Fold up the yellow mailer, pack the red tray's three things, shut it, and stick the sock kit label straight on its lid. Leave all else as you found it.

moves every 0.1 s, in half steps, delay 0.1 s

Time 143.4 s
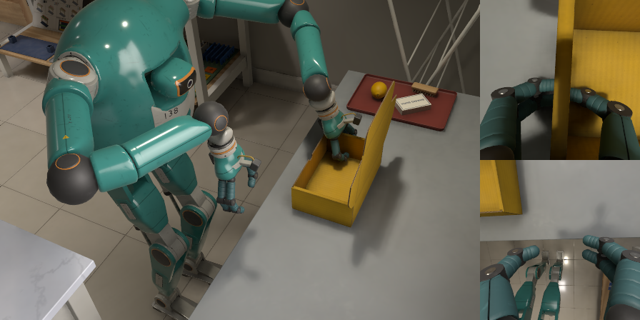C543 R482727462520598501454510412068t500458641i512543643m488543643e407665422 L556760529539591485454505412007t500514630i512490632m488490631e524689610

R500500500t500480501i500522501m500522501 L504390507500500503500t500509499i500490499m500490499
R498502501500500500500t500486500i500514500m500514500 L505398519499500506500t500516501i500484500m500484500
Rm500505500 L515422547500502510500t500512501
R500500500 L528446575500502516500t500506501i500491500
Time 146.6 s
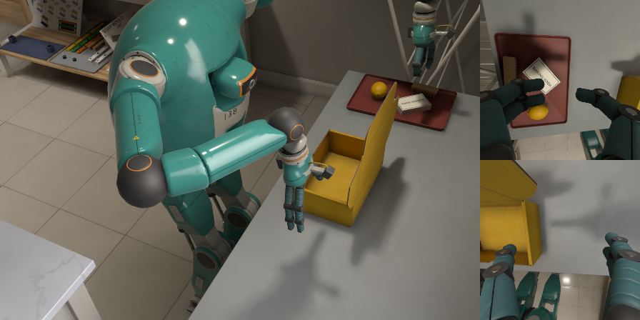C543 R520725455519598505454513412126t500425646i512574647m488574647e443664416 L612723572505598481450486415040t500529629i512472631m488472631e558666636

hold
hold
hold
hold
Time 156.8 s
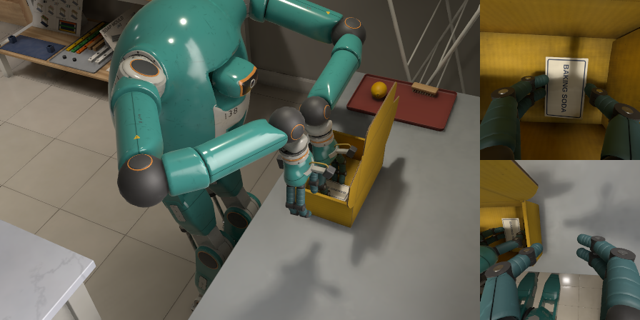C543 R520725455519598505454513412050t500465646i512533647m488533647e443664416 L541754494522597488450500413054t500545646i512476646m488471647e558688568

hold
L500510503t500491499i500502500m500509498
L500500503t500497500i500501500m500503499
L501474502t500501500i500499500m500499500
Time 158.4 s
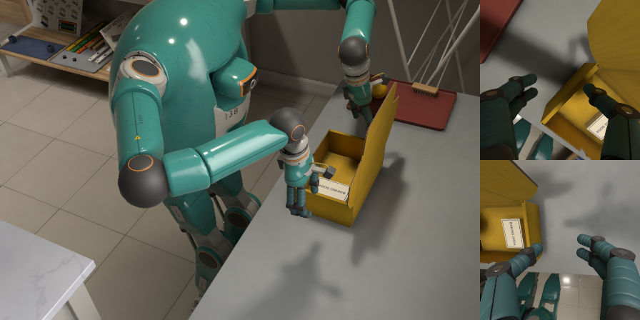C543 R520725455519598505454514412050t500465646i512533647m488533647e443664416 L567733535520598505519501402068t500544646i512458647m488458647e567676603

L551510603503452500500
L548508603503450500500
L544508604502452499500
L542508605502452499500
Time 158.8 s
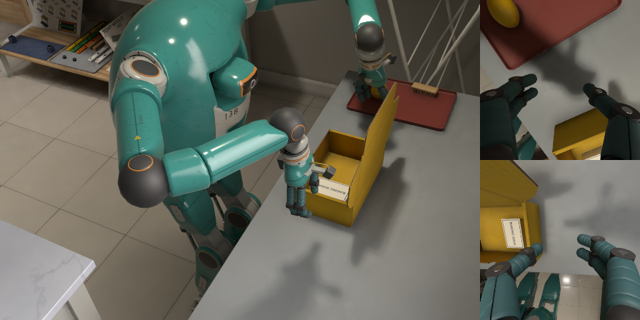C543 R520725455519598505454514412050t500465646i512533647m488533647e443664416 L578735558517598513554502416068t500544646i512458647m488458647e564674622

L540508605502452499500
L539506608502450496500e468472568
L537506607502450496500
L530504602500454497500
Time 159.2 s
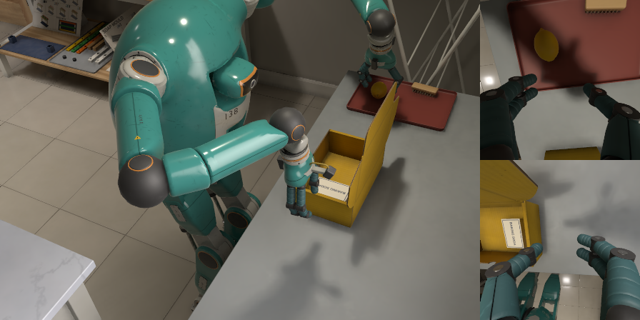C543 R520725455519598505454514412050t500465646i512533647m488533647e443664416 L586737582512597519581501442068t500544646i512458647m488458647e557670638

L524504589500460497500
L515502553500476497500
L506500516502492499500
L500500500
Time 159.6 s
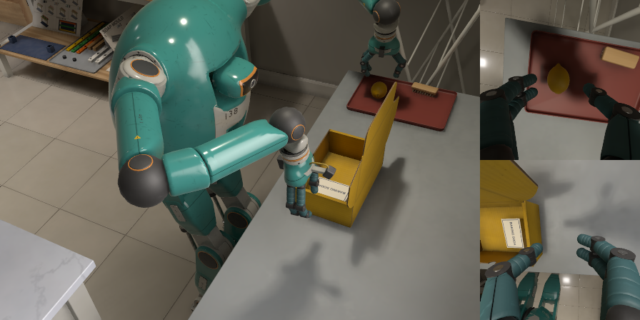C543 R520725455519598505454513412050t500465646i512533647m488533647e443664416 L591737597509597522593500463068t500544646i512458647m488458647e551665648

hold
L500504500t500502500i500497500m500497500
L500526500500496500500
L499548498500494500500
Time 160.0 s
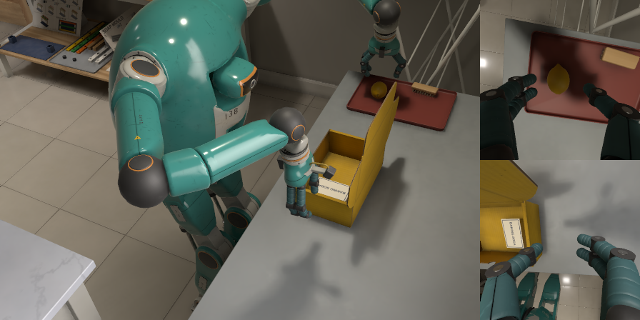C543 R520725455519598505454513412050t500465646i512533647m488533647e443664416 L591738597509597522593500463070t500544646i512457647m488457647e551665648

L499554498500492500500
L500552500500492500500
L500544500
L497534500
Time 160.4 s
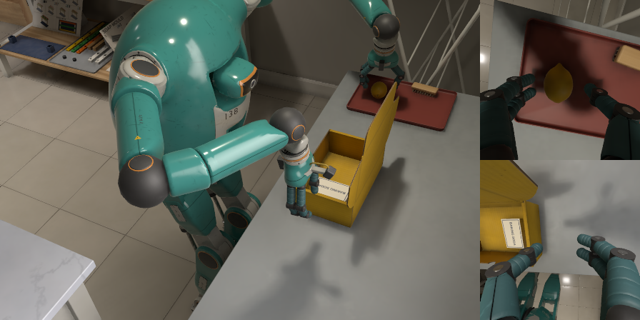C543 R520725455519598505454513412050t500465646i512533647m488533647e443664416 L590750597507597523595500468072t500545646i512456647m488456647e552671646

L500518500
hold
L500500500
hold
Lt500496500i500504500m500504500
Lt500495500i500505500
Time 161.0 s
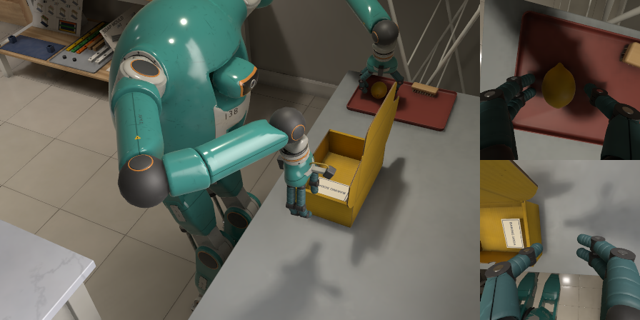C543 R520725455519598505454513412050t500465646i512533647m488533647e443664416 L590753597508597523595500468072t500545646i512456647m488456647e553673646

Li500505500m500504500
Lt500495500i500505500m500505500
Lt500495500i500505500m500505500
Lt500495500i500505500m500505500
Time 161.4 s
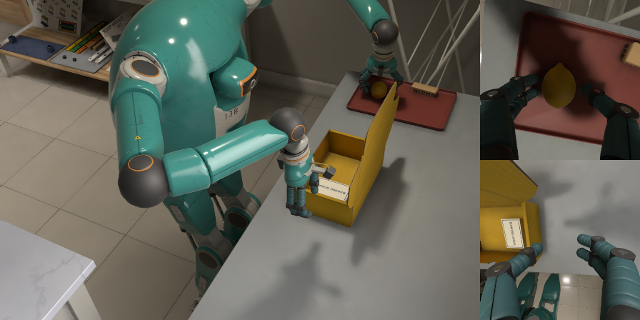C543 R520725455519598505454513412050t500465646i512533647m488533647e443664416 L590753597508597523595500468063t500540646i512461647m488460647e553673646

Lt500495500i500505500m500505500
Lt500495500i500505500m500505500
Lt500495500i500505500m500506500
Lt500494500i500505500m500506500
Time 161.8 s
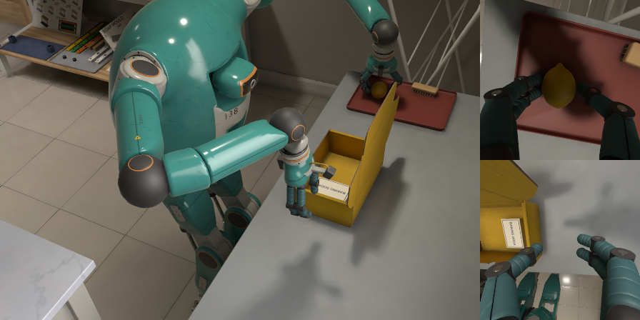C543 R520725455519598505454513412050t500465646i512533647m488533647e443664416 L590753597508597523595500468052t500535646i512466647m488465647e553673646

Lt500494500i500505500m500506500
Lt500499500i500501500m500501500
Lt500496499i500503500m500504499
Lt500492498i500505499m500507498
Lt500489497i500508498m500509498
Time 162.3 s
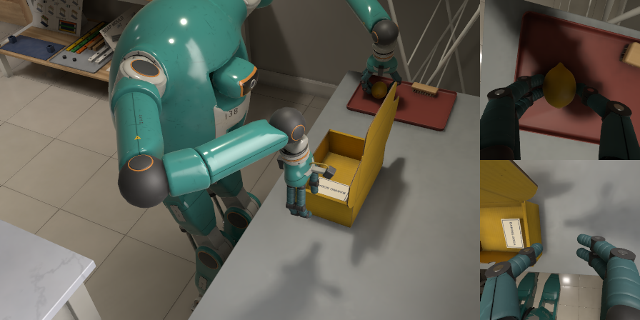C543 R520725455519598505454513412050t500465646i512533647m488533647e443664416 L590753597508597523595500468044t500531646i512470647m488469647e553673646

hold
Lt500489497i500508498m500509498
hold
hold
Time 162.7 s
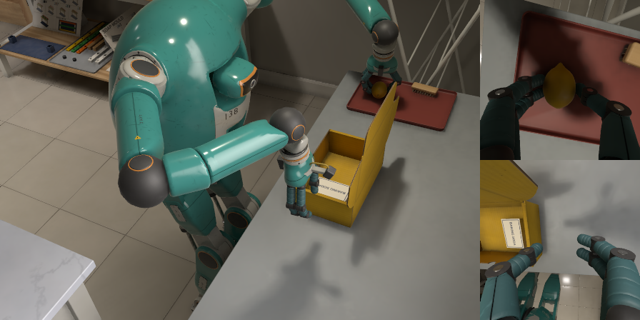C543 R520725455519598505454513412050t500465646i512533647m488533647e443664416 L590753597508597523595500468041t500529645i512471646m488471647e553673646

L500474500
L498446494500502500500
L491432471500516500500
L481434443500534503500
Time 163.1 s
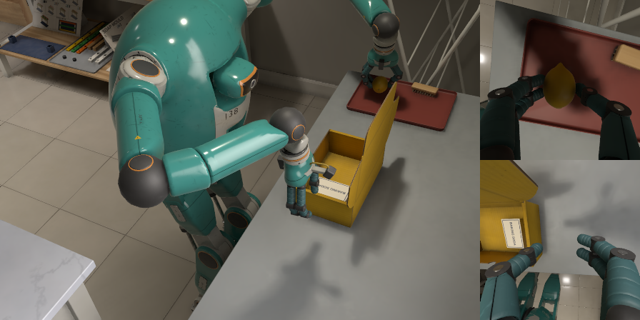C543 R520725455519598505454513412050t500465646i512533647m488533647e443664416 L590745596508597523594500466041t500529645i512471646m488471647e552671646

L474446418498548504500e523488465
L468464402498556504500
L462474394497558503500
L459478394498560501500
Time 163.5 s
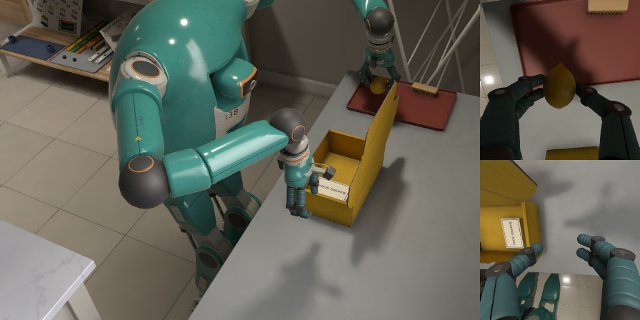C543 R520725455519598505454513412050t500465646i512533647m488533647e444665416 L585736580513597518579501438041t500529645i512471646m488471647e557669639

L456482393498560501500
L453484393498560501500
L452486397497558500500
L449488400497558500500
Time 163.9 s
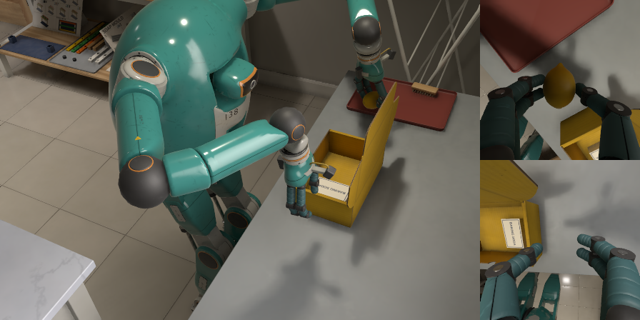C543 R520725455519598505454513412050t500465646i512533647m488533647e443664416 L574731553519598509538501408041t500529645i512471646m488471647e563672624

L444488398497558500500e515502418
L443490399499560498500
L443498402497558497500
L440508405497558497500
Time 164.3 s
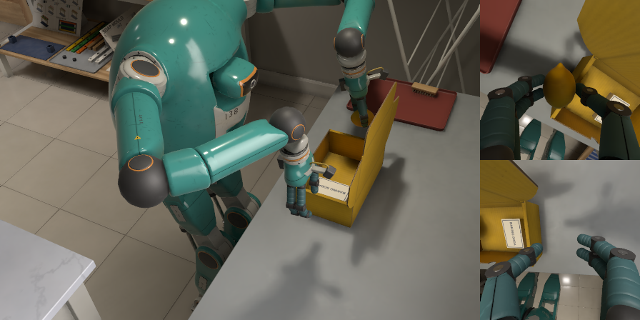C543 R520725455519598505454513412050t500465646i512533647m488533647e443664416 L562729531522598499494500400041t500529645i512471646m488471647e567673606

L443522412497556497500
L449538423497550497500
L463556445500536497500
L479566471500520500500
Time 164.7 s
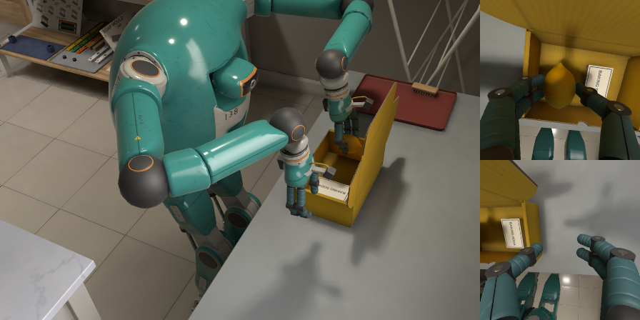C543 R520725455519598505454513412050t500465646i512533647m488533647e443664416 L552734514522597490459500409041t500529645i512471646m488471647e566678589

L491568489500508500500
L499564498
L500548500
L501532502
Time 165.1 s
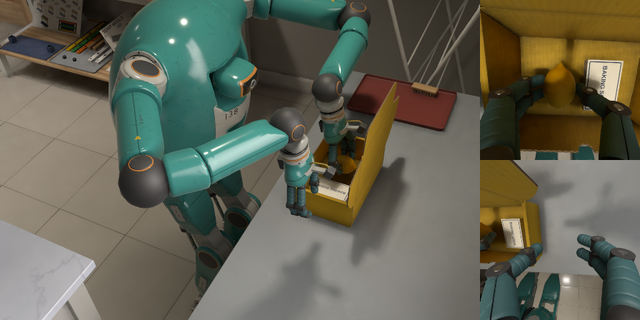C543 R520725455519598505454513412050t500465646i512533647m488533647e443664416 L549750510521597489450501413041t500529645i512471646m488471647e564686585

hold
L498504501
hold
L500500500
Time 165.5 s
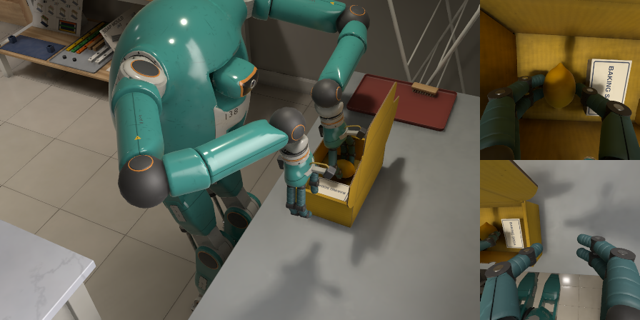C543 R520725455519598505454513412050t500465646i512533647m488533647e443664416 L549753510521597488450500413041t500529645i512471646m488471647e563688585

Lt500492498i500506499m500507499
L500494500t500497500i500502500m500502500
L500484500t500501500i500499500m500499500
L500460500t500502500i500498500m500498500
L503436503t500503500i500497500m500497500
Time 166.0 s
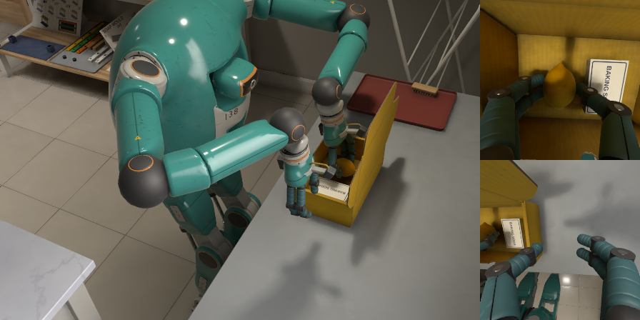C543 R520725455519598505454513412050t500465646i512533647m488533647e443664416 L549750510521597488450500413044t500531646i512470647m488469647e564687585

L514420514t500504500i500496500m500496500
L528420531500502503500t500505500
L550434555502502506500t500503500
L567454572505502506500
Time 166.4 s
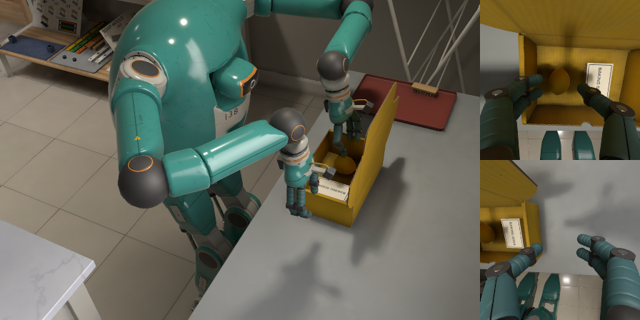C543 R520725455519598505454514412050t500465646i512533647m488533647e443664416 L553734515520597488450500414052t500535646i512466647m488466647e566678590

L578474579505502506500i500499500
L583488579505502506500
L586500579505502506500
L588506578504502505500
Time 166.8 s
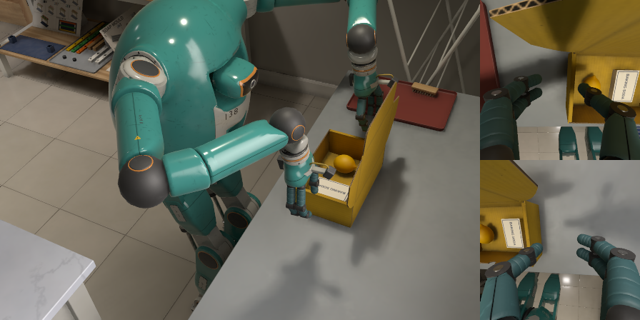C543 R520725455519598505454514412050t500465646i512533647m488533647e443664416 L570729532515598491448500414053t500536646i512466647m488465647e566672609

L589510580505502503500
L589512580505502503500
L586514582503502503500e485488548
L583514582503502503500
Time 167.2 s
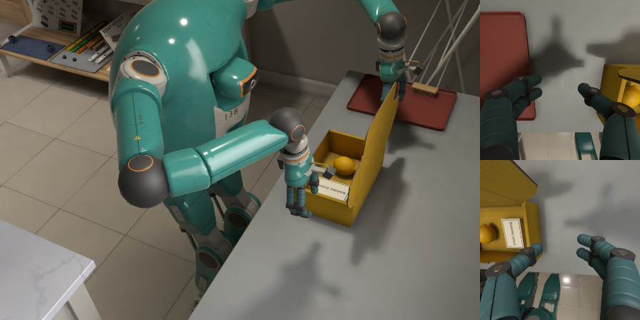C543 R520725455519598505454514412050t500465646i512533647m488533647e443664416 L589731550511599495447501415053t500536646i512466647m488465647e564670623

L581514586503502503500
L577516587501502502500
L575516588500502500500
L573514592500504500500
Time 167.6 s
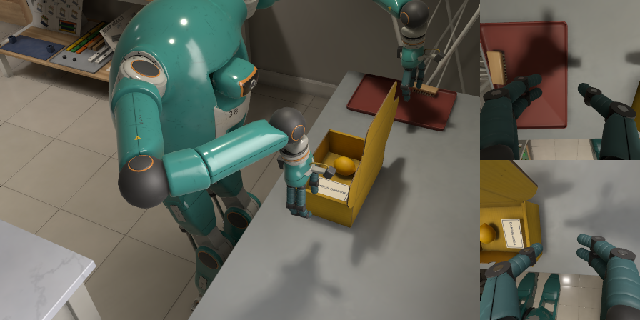C543 R520725455519598505454514412050t500465646i512533647m488533647e443664416 L607734569509600495446501416053t500536646i512466647m488465647e560669632

L570514595
L565514594
L558514589499502498500
L551510580499504498500
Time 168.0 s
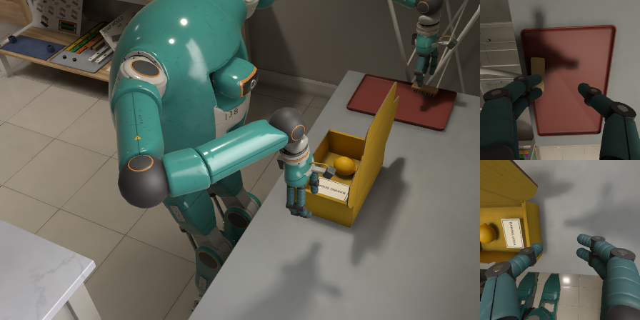C543 R520725455519598505454514412050t500465646i512533647m488533647e443664416 L622737589508600494444500417053t500536646i512466647m488465647e558670636

L529506548
L510502515
L500500500
hold
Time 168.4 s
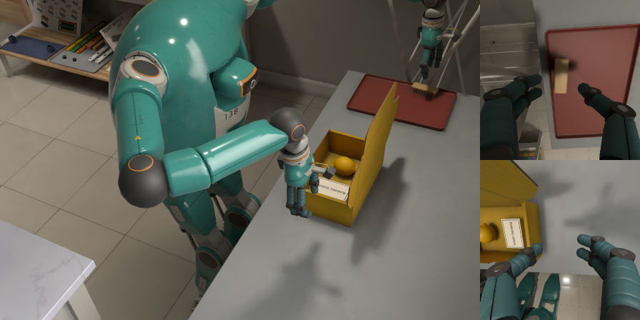C543 R520725455519598505454513412050t500465646i512533647m488533647e443664416 L627738598508599494443499418053t500536646i512466647m488465647e558671637

L500504500t500499500i500501500m500501500
L499524498
L499548496
L500556497
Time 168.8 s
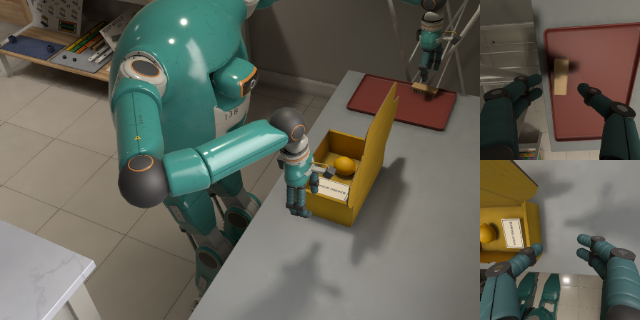C543 R520725455519598505454513412050t500465646i512533647m488533647e443664416 L627742597508599494443500418052t500535646i512466647m488466647e558672637

L500552497
L499542498
L499534498
L500518500
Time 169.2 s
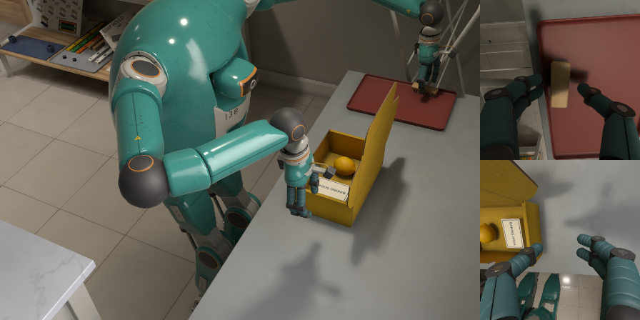C543 R520725455519598505454513412050t500465646i512533647m488533647e443664416 L627753597508599494443500418052t500535646i512466647m488466647e558677635

hold
L500500500
hold
Lt500495500i500504500m500505500
Li500505500m500506500
Lt500495500i500505500m500506500
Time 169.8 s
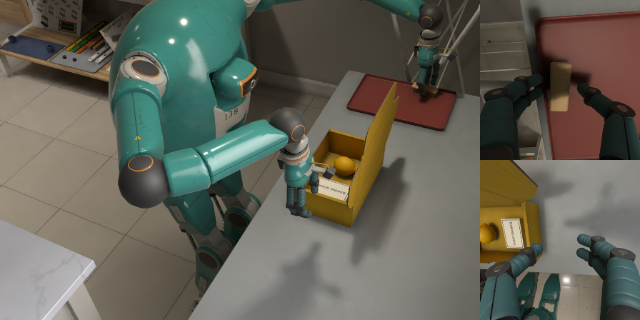C543 R520725455519598505454513412050t500465646i512533647m488533647e443664416 L627754597508599494443500418050t500534646i512467647m488467647e558679635

Lt500494500i500505500m500506500
Lt500494500i500505500m500506500
Lt500494500i500505500m500501500
Lt500494500i500505500m500500499
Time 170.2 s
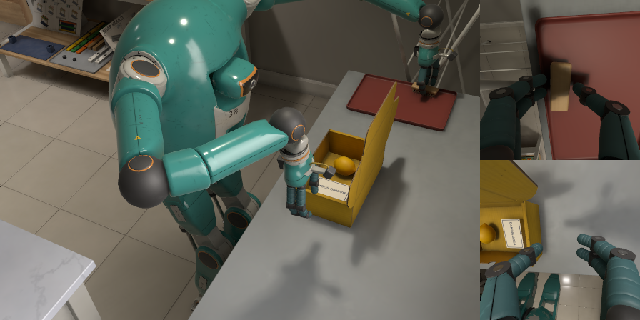C543 R520725455519598505454513412050t500465646i512533647m488533647e443664416 L627754597508599494443500418036t500527646i512473647m488473647e558679635

Lt500494500i500505500
Lt500494500i500505500
Lt500498499i500502499m500502499
Lt500495498i500505498m500505499
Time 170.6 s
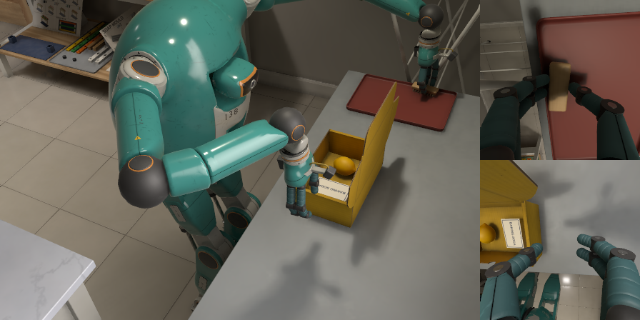C543 R520725455519598505454513412050t500465646i512533647m488533647e443664416 L627754597508599494443500418029t500521646i512477647m488473647e558679635

Lt500492496i500508497m500508498
Lt500491497m500507499
Lt500491497i500509498
hold
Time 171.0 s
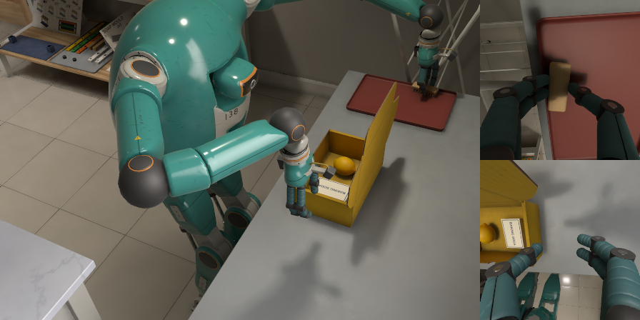C543 R520725455519598505454513412050t500465646i512533647m488533647e443664416 L627754597508599494443500418026t500520645i512477646m488476646e558679635

hold
L500474500
L496446495
L482432476501500502500
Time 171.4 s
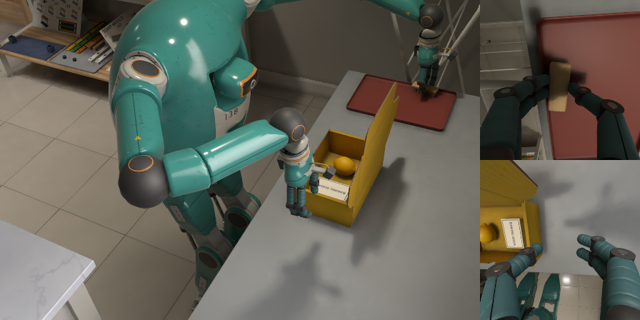C543 R520725455519598505454513412050t500465646i512533647m488533647e443664416 L627752597508599494443500418026t500520645i512478647m488477646e558678635

L466434450
L450448430503500503500
L437462414504500505500e507476486
L431472409502500506500
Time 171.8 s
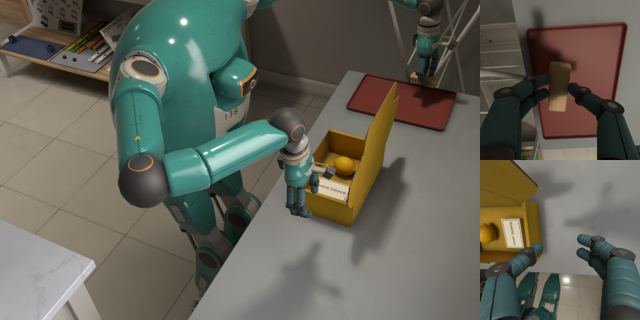C543 R520725455519598505454513412050t500465646i512533647m488533647e443664416 L620739587508600495443500418026t500520645i512478647m488477646e558671636

L426478410501500504500
L422482411503500503500
L422482414
L420484416500500503500
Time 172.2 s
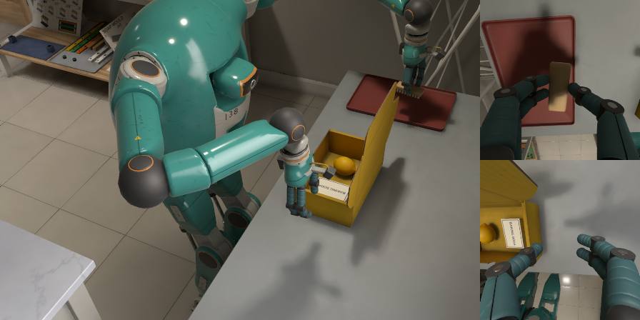C543 R520725455519598505454513412050t500465646i512533647m488533647e443664416 L604733568505600497443501418026t500520645i512478647m488477646e561669631

L417486418
L415484419501500502500
L415484422501498502500
L412486422
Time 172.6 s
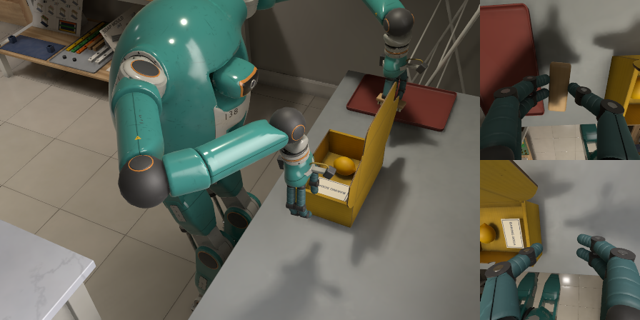C543 R520725455519598505454513412050t500465646i512533647m488533647e443664416 L586730550505600498443501418026t500520645i512478647m488477646e564669623

L412486425e513498437
L411486423499500498500
L414488421
L419492417497498500500
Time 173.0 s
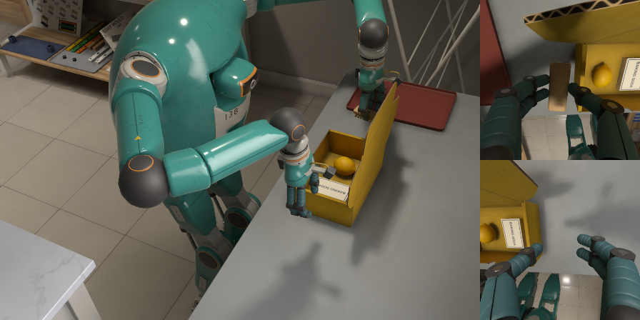C543 R520725455519598505454513412050t500465646i512533647m488533647e443664416 L567727533505600498444501417026t500520645i512478647m488477646e567669608

L426492413497496500500
L431498407496496498500
L440506405496494498500
L446522407497492497500
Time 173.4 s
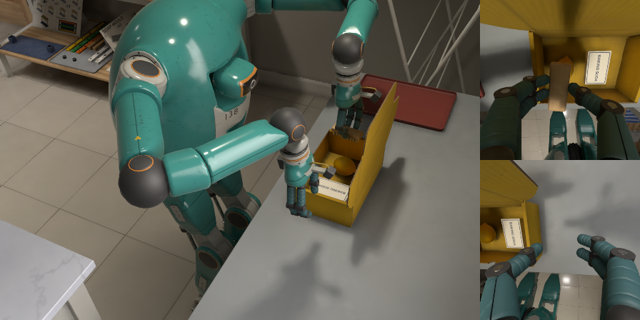C543 R520725455519598505454513412050t500465646i512533647m488533647e443664416 L550725514507600496446500416026t500520645i512478647m488477646e566671587

L456540415497494497500
L472558440497496497500
L485568469
L494570489
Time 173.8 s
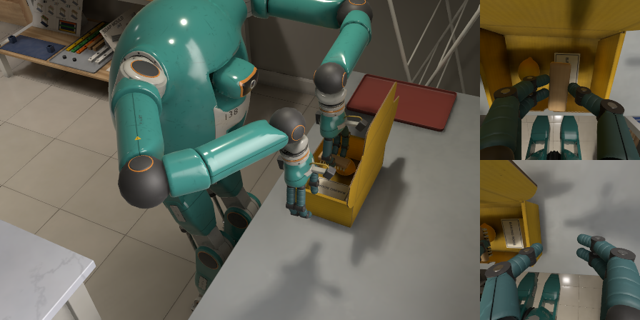C543 R520725455519598505454513412050t500465646i512533647m488533647e443664416 L540734496509599495450500414026t500520645i512478647m488477646e561676568

L499564498
L501548502
L500532500m500506498
L500516500
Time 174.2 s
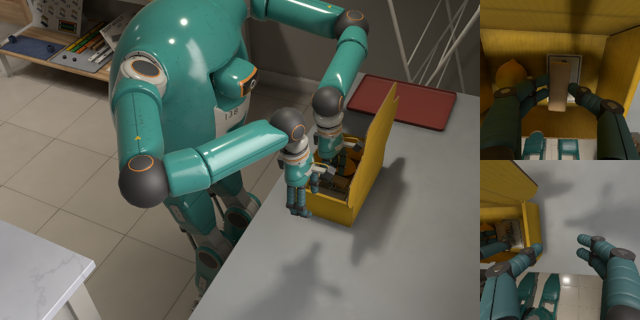C543 R520725455519598505454513412050t500465646i512533647m488533647e443664416 L540747494509599495450500413026t500520645i512478647m488477646e559683567

hold
hold
L500494500t500494498i500507498m500505499
L500488500t500498500i500502500m500502500
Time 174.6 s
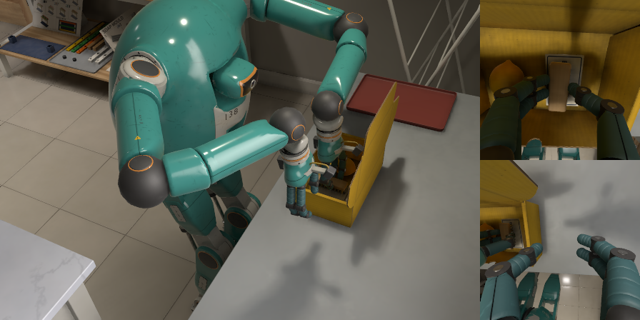C543 R520725455519598505454513412050t500465646i512533647m488533647e443664416 L540749494509599495450500414025t500520645i512478647m488477646e559684567

L500470500t500501500i500499500m500499500
L500452500t500502500i500498500m500498500
L501434504t500503500i500497500m500496500
L503424513500498500500t500504500i500496500m500495500
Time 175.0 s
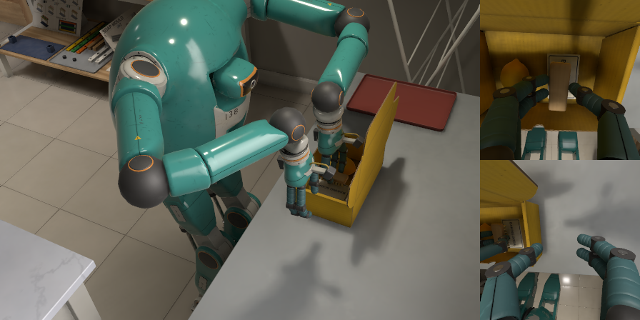C543 R520725455519598505454513412050t500465646i512533647m488533647e443664416 L540741495509599495450500414029t500522646i512476647m488475646e559681567

L508416525t500507500i500496500
L511420532m500499501
L509450524
L502484509
